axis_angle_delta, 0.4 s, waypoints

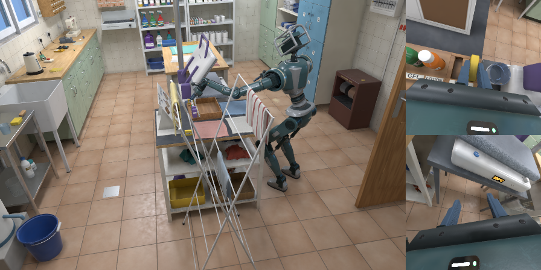R 451 -128 61, 65 50 -58, 76 -31 58, 60. L 671 538 67, 41 53 -74, 80 -60 2, 18. Base. Camera -1061 2100 1134, 61 -59 -52, -72 -70 -4

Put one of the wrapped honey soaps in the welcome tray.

right position: 0.0 0.0 0.0
left position: -0.1 0.0 -1.1; gripper: 1.5
base: 0.0 0.0 0.0
